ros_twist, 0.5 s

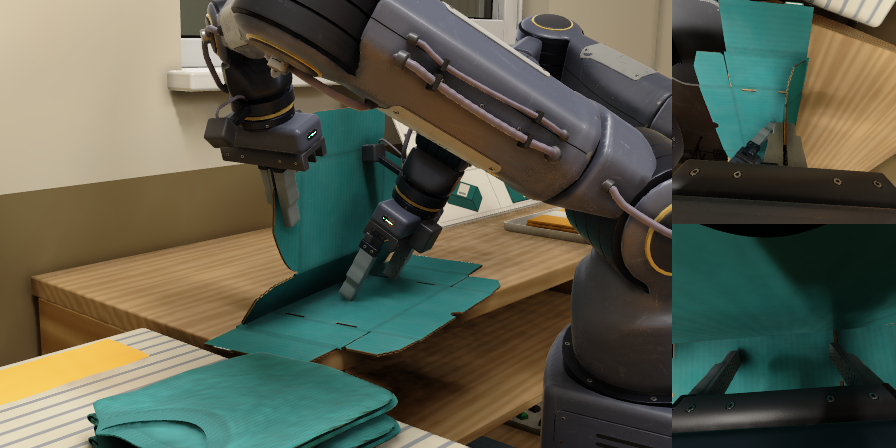R 462 -12 18, 48 3 -88, 5 -100 0, 110. L 474 160 132, 5 -34 -94, 100 5 3, 2. Base. Camera -134 952 326, 55 -81 -20, -83 -56 1

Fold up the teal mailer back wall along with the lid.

right_twist: {linear: {x: 0.000, y: 0.000, z: 0.000}, angular: {x: 0.00, y: 0.00, z: 0.00}}
right_gripper: {position: 0.110}
left_twist: {linear: {x: -0.021, y: -0.001, z: -0.024}, angular: {x: 0.00, y: 0.00, z: 0.00}}
left_gripper: {position: 0.000}
cmd_vel: {linear: {x: 0.000, y: 0.000}, angular: {z: 0.000}}
